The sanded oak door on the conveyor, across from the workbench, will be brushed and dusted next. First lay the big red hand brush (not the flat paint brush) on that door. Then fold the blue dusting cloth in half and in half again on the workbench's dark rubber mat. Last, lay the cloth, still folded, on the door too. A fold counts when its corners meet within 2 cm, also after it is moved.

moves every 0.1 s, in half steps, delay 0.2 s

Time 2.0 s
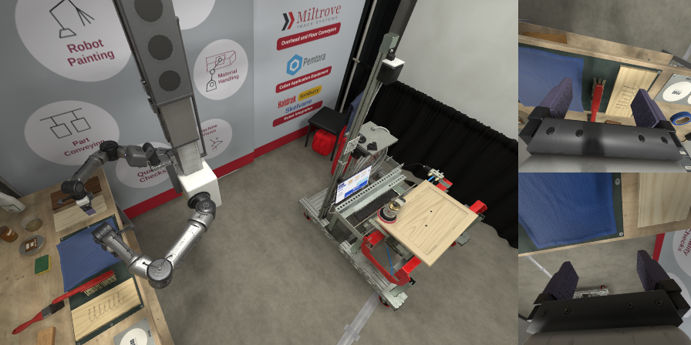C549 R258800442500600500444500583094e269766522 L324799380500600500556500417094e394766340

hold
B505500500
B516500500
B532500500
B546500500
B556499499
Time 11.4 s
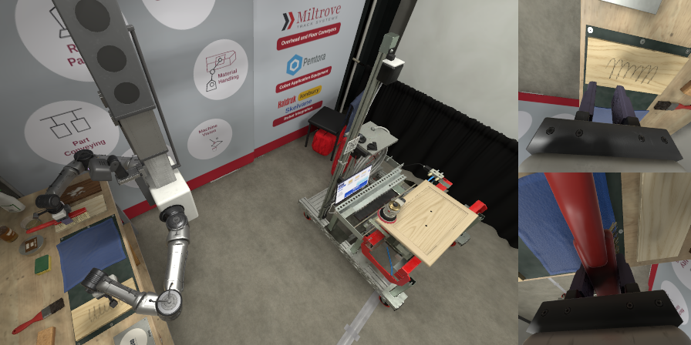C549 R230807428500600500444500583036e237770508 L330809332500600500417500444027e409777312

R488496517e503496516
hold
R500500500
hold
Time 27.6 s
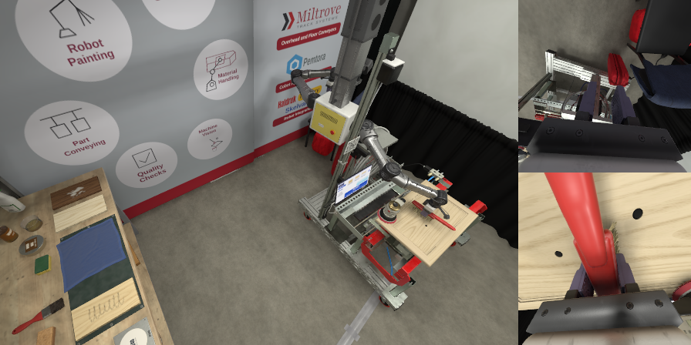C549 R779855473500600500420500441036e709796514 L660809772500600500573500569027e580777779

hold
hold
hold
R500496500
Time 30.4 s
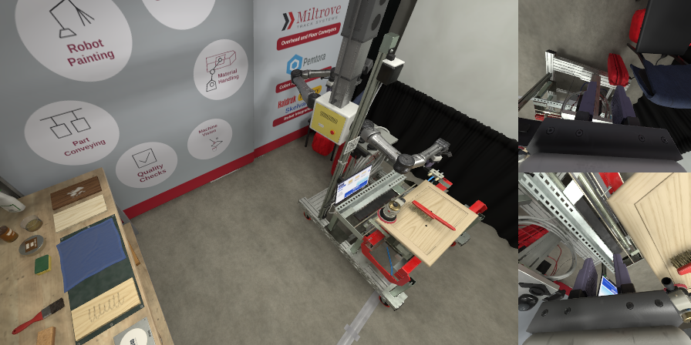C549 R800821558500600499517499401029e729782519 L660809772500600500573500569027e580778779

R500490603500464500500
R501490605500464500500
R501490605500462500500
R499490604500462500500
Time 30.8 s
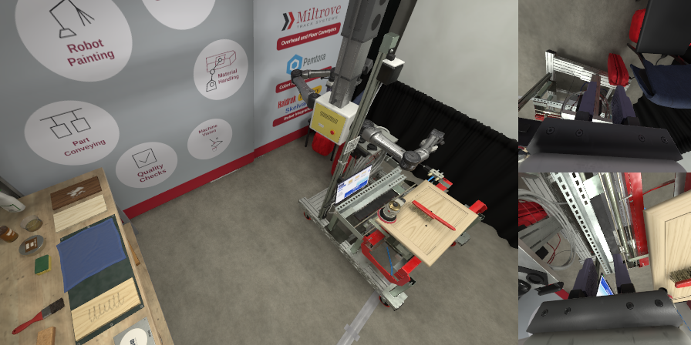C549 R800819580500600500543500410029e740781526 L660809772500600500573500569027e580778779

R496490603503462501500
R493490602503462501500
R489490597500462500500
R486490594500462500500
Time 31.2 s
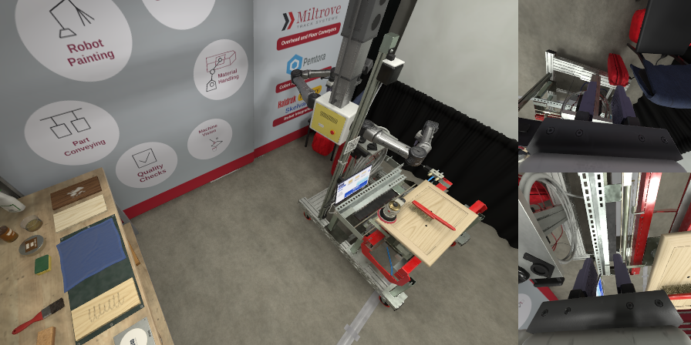C549 R800817602500600500566500425029e753780536 L660809772500600500573500569027e580778779

R483490593500462500500
R480490592500462500500e544492564
R477490589500462500500e541488563
R477490589500462500500e540488570
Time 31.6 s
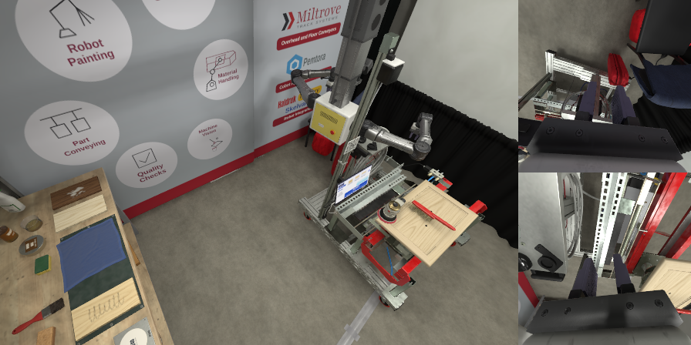C549 R797815622500600500584500447029e764780548 L660809772500600500573500569027e580778779

R477492589500464500500e538492570
R476490592502464499500e536492574
R476488592503462501500e533492577
R475490590500462500500e529490579
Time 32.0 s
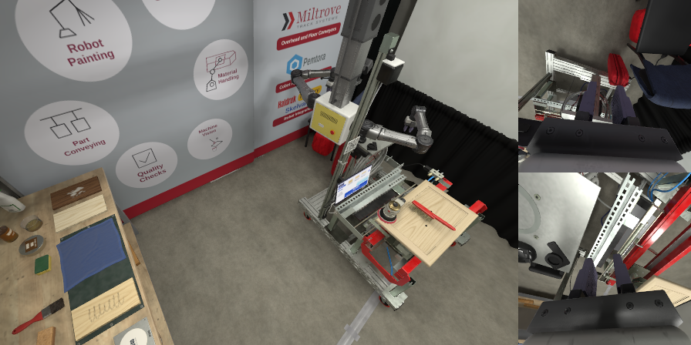C549 R792813641500600499596500472029e773778563 L660809772500600500573500569027e580778779

R477490589500462500500
R477490585500464500500
R480492568500472500500
R486496546500482500500
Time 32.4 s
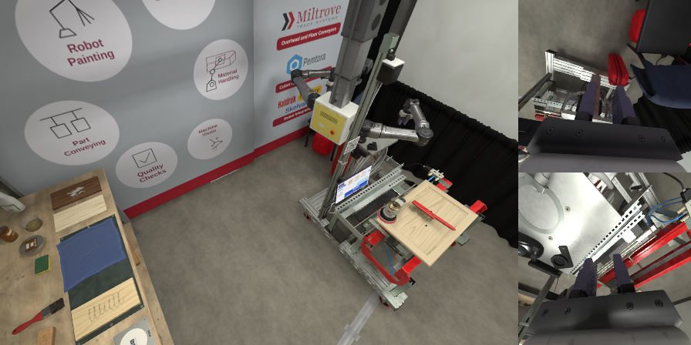C549 R787810661500600500600500499029e779776580 L660809772500600500573500569027e580777779

R495498522500490500500
R499500507
hold
hold
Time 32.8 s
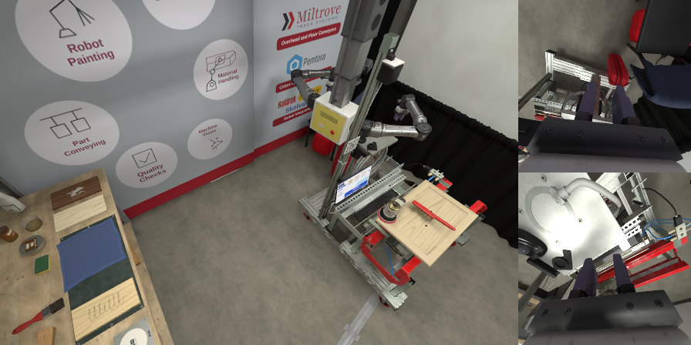C549 R784809671500600499599500515029e781775591 L660809772500600500573500569027e580777779

B498501503
B493502512
B484502525
B475504540
B467507553
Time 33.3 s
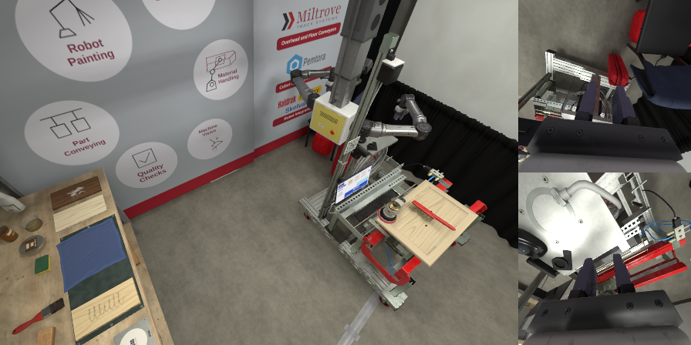C549 R783809673500600500599500516029e781775592 L658809772500600500572500570027e577777778

B460510563
B456513570
B453516575
B453518576
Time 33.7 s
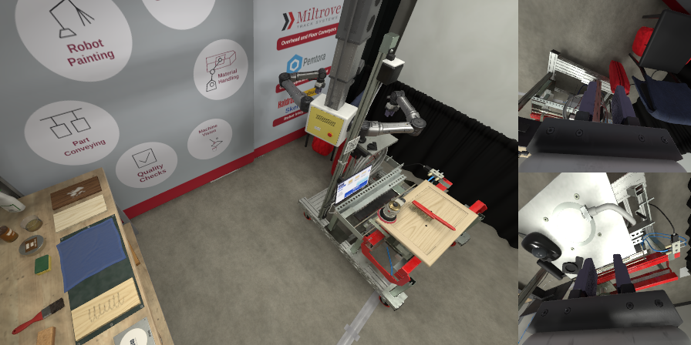C549 R765809686500600500595500530029e775775606 L628809766500600500561500579027e547777760

B456520574
B461521569
B466521562
B473519552
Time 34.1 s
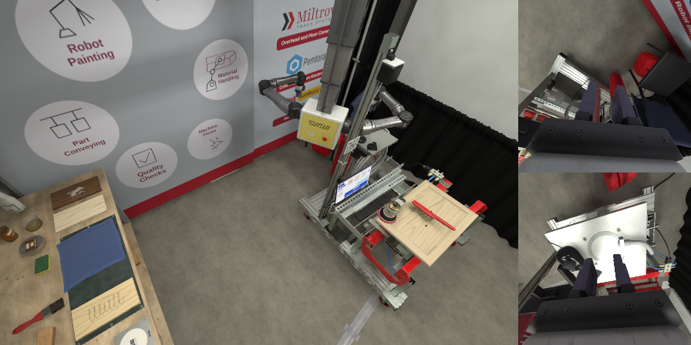C549 R732809702500600499586500550029e760775627 L581809750500600500542500591027e504777727

B480515540
B487510526
B495505512
B499501503
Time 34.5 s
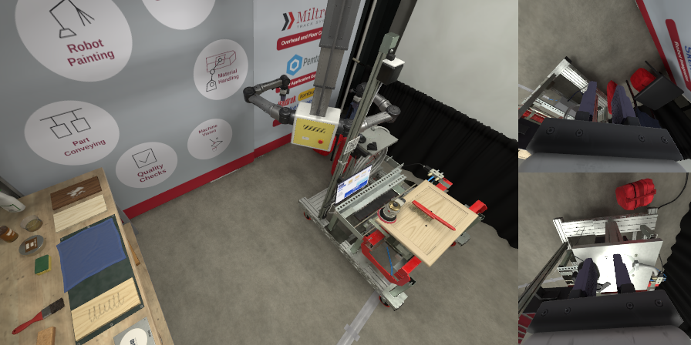C549 R705810712500600499577500563029e745775642 L548809735500600500527500596027e476777700

B499500503
B498502506
B497503510
R496502500501500502500 B495504514
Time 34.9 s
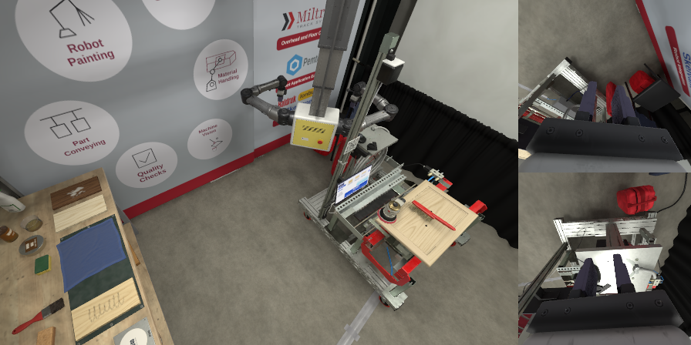C549 R702809714501600500576500565029e743775644 L544809733501600500525500597027e472777696

R500500500 B494506517
B493507520
B492508523
B490509526
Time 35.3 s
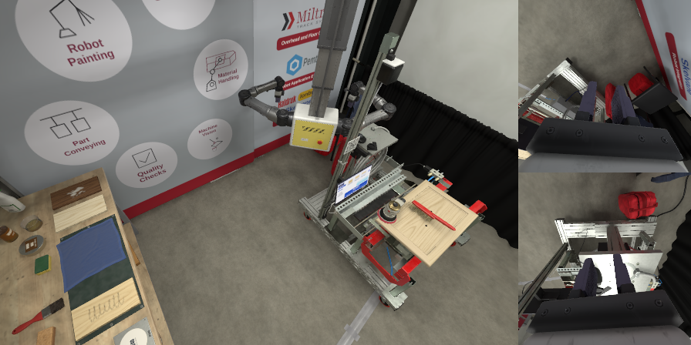C549 R697809716500600500574500568029e739775648 L539809730500600500522500598027e467777690

B489511528
B488513531
B487515534
B486517537
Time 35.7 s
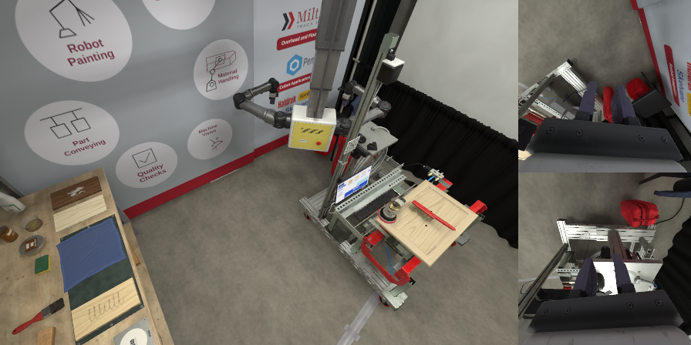C549 R685809720500600500569500573029e732775656 L526809723500600500515500599027e457777677

B485519540
B483522542
B482525544
B481528547
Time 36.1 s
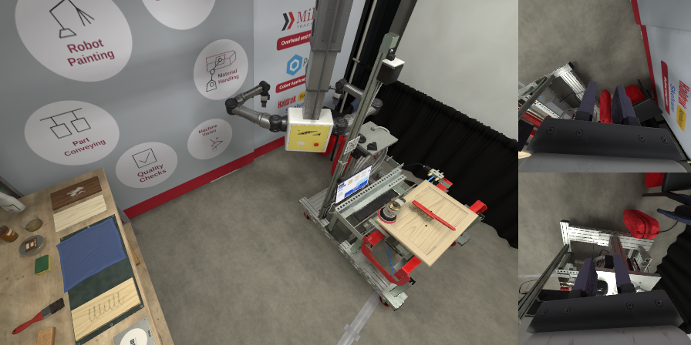C549 R663809725500600500560500580029e718775665 L505809709500600500503500600027e443777657

B480531549
B480535552
B480539553
B480542556
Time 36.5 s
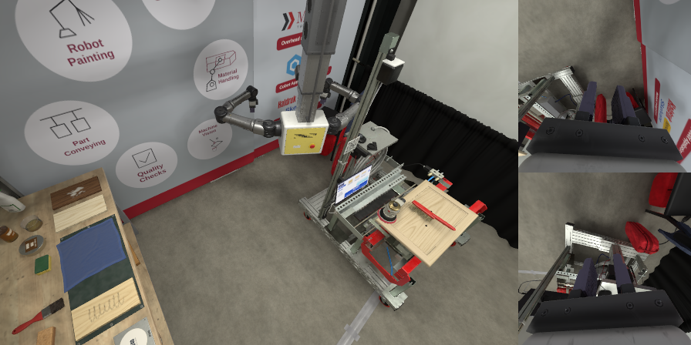C549 R634809726500600500548500588029e696775675 L479809689500600500490500599027e425777629

B480546557
B481550559
B482554560
B484558563
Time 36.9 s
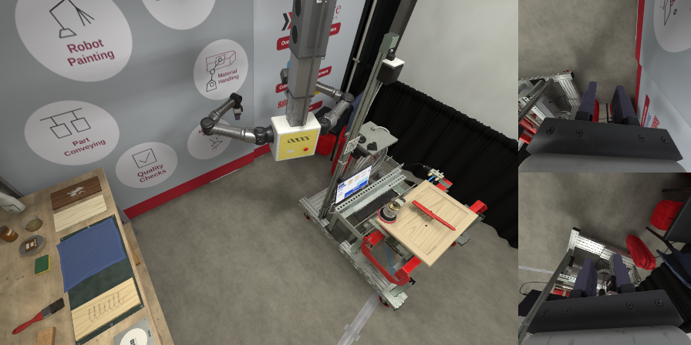C549 R595809724500600500533500594029e665775684 L449809662500600500474500596027e404777594

B486561564
B488564564
B490567565
B493570566
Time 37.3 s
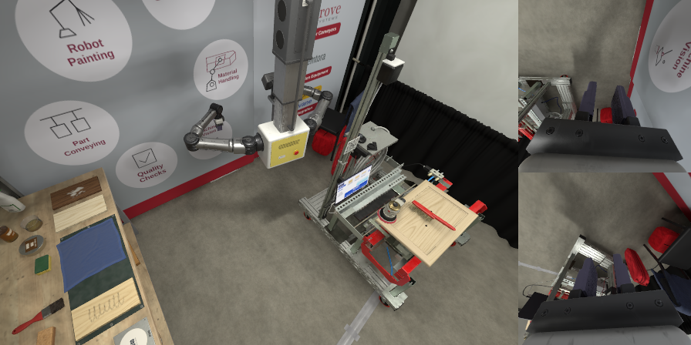C549 R548809715500600500516500599029e624775688 L415809627500600500456500590027e384777553

B497572568
B501575569
B505576569
B509577569
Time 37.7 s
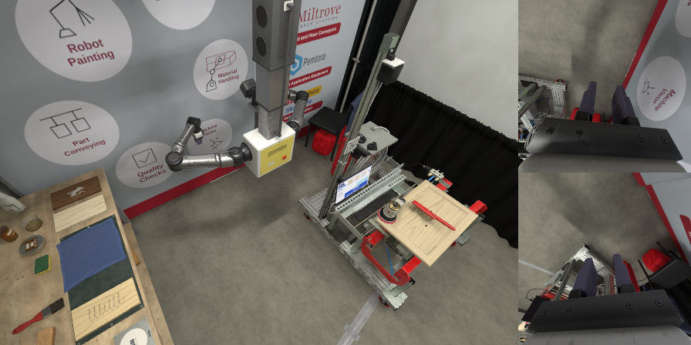C549 R495809698500600500496500600029e575775686 L382809586500600500440500580027e366777507

B512577569
B516577569
B521576569
B525575569
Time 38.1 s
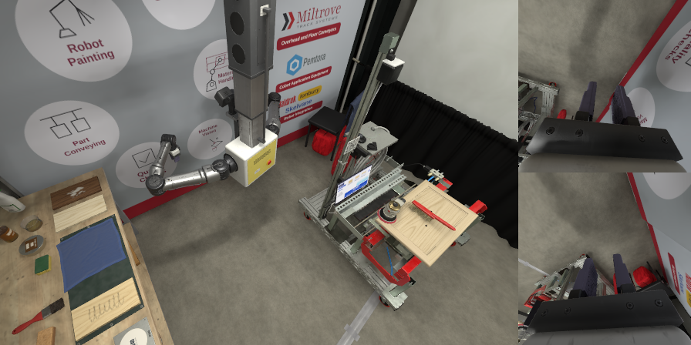C549 R438809673500600500476500597029e519775678 L350809541500600500425500566027e351777460

B528573569
B531570568
B533567568
B536564567
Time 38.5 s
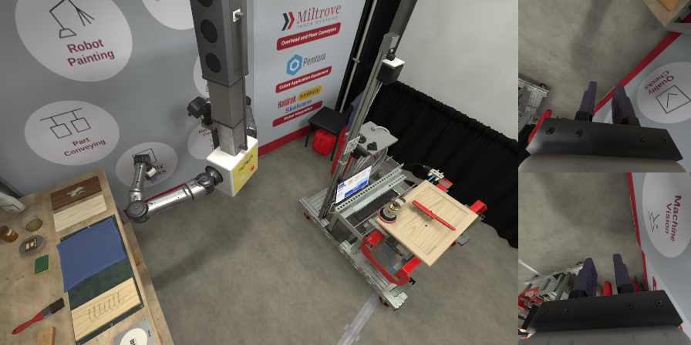C549 R383809643500600500457500590029e461775664 L323809495500600500413500549027e341777416

B539561566
B541557565
B541552563
B542549563
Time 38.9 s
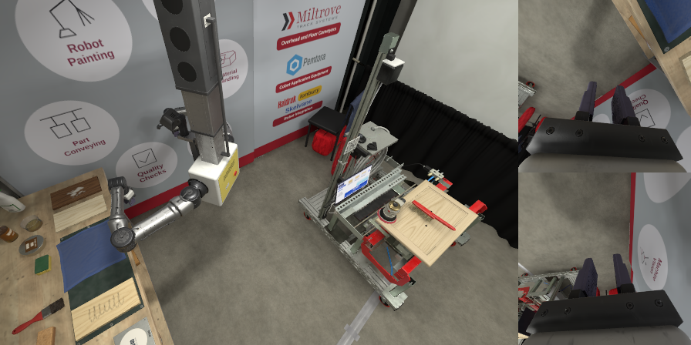C549 R333809608500600500440500580029e405775645 L304809452500600500405500531027e336777378

B542544561
B542540559
B542537558
B541533556
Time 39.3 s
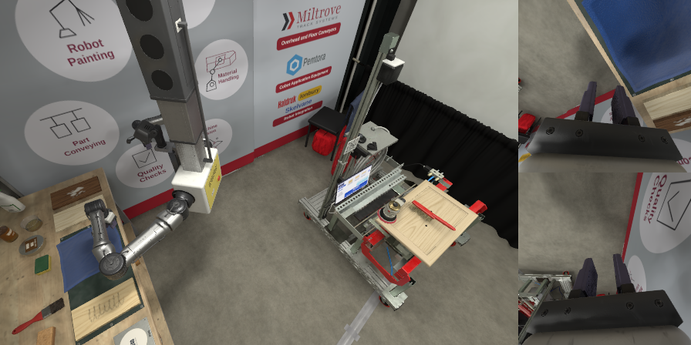C549 R292809573500600500426500567029e356775623 L292809414500600500401500513027e337777348

B540529554
B538525552
B536522550
B534519548
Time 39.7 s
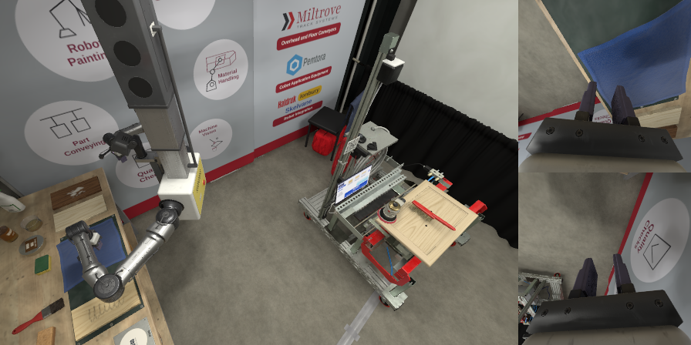C549 R260809540500600500416500554029e315775600 L286809383500600500400500496027e342777325

B532517546
B530515543
B528512540
B525509538
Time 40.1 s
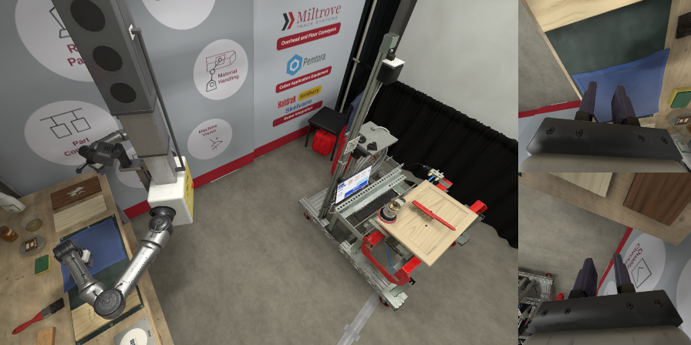C549 R237809512500600500409500541029e283775578 L285809361500600500402500482027e349777311

B523508536
B520507532
B518506529
B516505527
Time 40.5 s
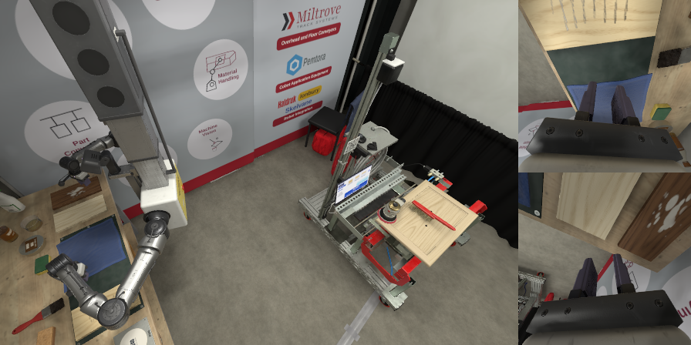C549 R222809490500600500405500531029e260775561 L287809345500600500404500471027e356777303

B514503524
B512502521
B510502517
B508502514
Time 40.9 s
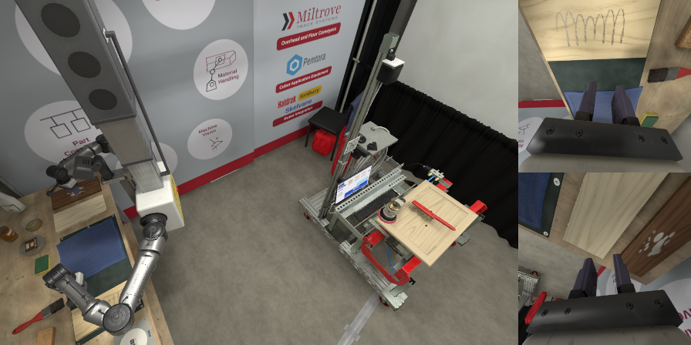C549 R214809474500600500403500523029e246775548 L291809335500600500407500463027e363777298

B506502511
B505501509
B503500506
hold
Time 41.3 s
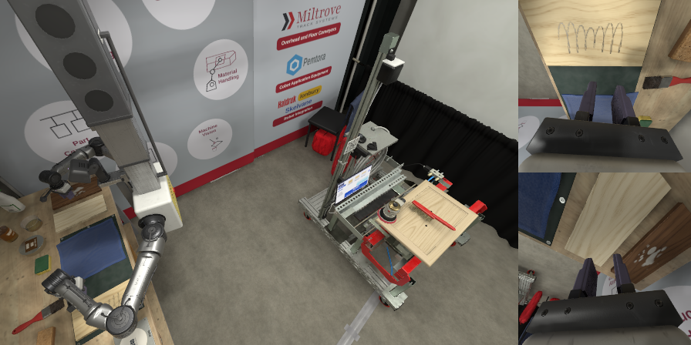C549 R210809465500600500402500519029e239775541 L293809330500600500409500459027e366777297

hold
hold
hold
hold
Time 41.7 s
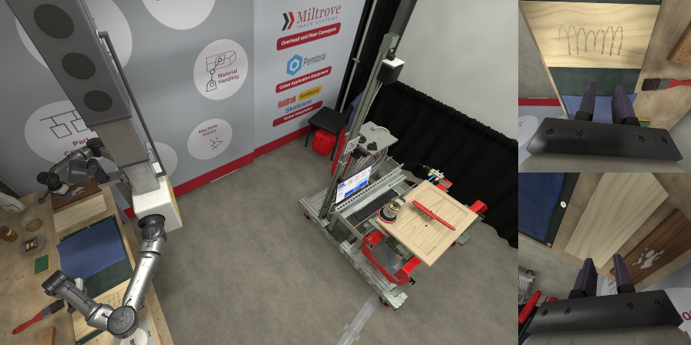C549 R209809464500600500402500518029e237775539 L293809329500600500409500458027e367777296

R498508486499492498500 L487508506502498499500
R497518469501484497500 L473518512501496497500
R492528449502474495500 L452528520502494495500
R488532435501468493500 L438536524504492494500
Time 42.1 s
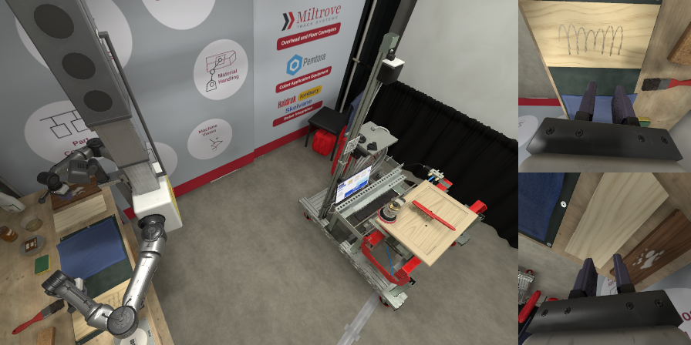C549 R209810463501600500401501516029e237775539 L293810329500600501409500458027e366778296

R490538430501466493500 L433542526504490494500
R489538428501464493500 L432542529504490494500
R490540430501464493500 L430542529504490494500
R490538430502464495500 L430542529504490494500
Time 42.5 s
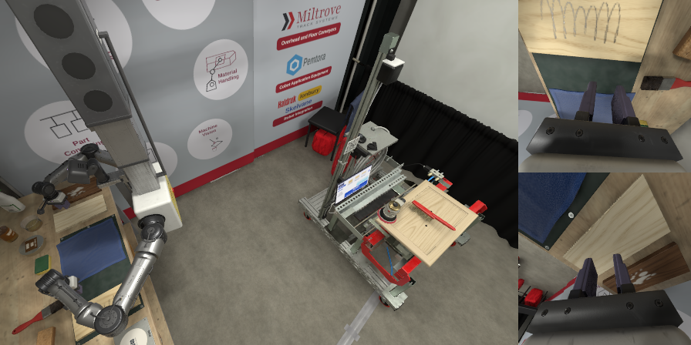C549 R207816450505600502400505495029e232778526 L281817334504600503412505453027e352780298

R490538430502464495500 L430542529503490492500
R490538430501464493500e490508424 L432542529504490494500
R490538430501464493500e493510422 L432544529504490494500
R488538431501466493500 L434544528504490494500e432514535
